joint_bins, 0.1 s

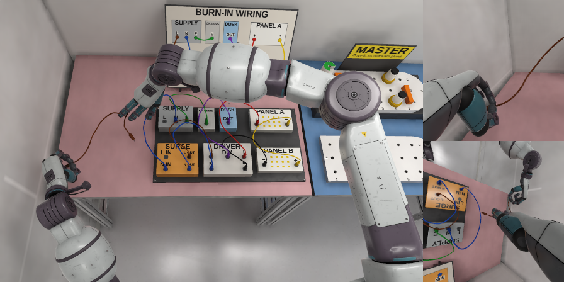R joints 114 9 -108 72 100 -49 -71, 833 159 293, 69 -12 -71, -36 79 -49, 35, tips 72 128 91, 38 177 120, 6 191 125. L joints 21 18 21 105 25 -62 18, 710 487 105, 44 -24 -87, -83 -48 -29, 0, tips 25 -49 134, 29 -67 137, 9 -56 78. Torso joints 552. Base. Camera 216 198 1201, 38 -18 -91, -28 -96 7

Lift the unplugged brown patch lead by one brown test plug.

126 130 131 128 136 123 136 76 128 128 128 128 128 128 128 128 128 125 128 129 129 131 131 126 1 128 128 128 128 128 128 128 128 128 128 128 128 128
